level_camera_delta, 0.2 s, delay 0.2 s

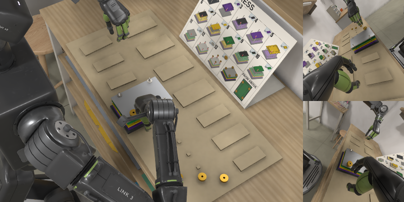R -27 1068 687, -1 100 0, -31 -1 95, 37, tips 14 21 125, 23 73 125, 6 73 126, -10 40 66, -21 39 59. L -135 1062 1060, 1 100 0, -72 1 70, 30, tips 15 -25 125, 24 -69 126, 6 -70 126, -10 -40 66, -21 -39 60. Base. Camera 1191, 0 81 58, 100 0 0

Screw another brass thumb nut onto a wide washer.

R557518427500476500501m500500500r500500500l499500500 L500500500500500500499t500499499i500500500m500500500l500500500 B500500500
